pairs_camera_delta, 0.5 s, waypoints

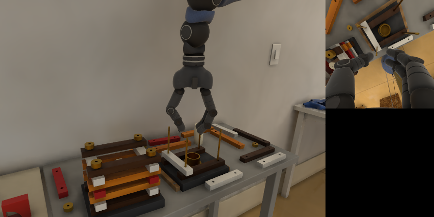R 84 50 683, 0 95 31, 100 0 -1, 32, tips 0 -28 177, 15 27 178, -15 27 178. Base. Camera 456, 2 -95 -31

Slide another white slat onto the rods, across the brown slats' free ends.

position x=+43 y=+26 z=-35 rotation rx=-1.7 ry=+37.5 rz=+11.6 grip=+1 thumb thumb_x=+0 thumb_y=+0 thumb_z=+0 index index_x=+0 index_y=+0 index_z=+0 middle middle_x=+0 middle_y=+0 middle_z=+0 | base forward=+0 left=+0 turn_left=+0.0
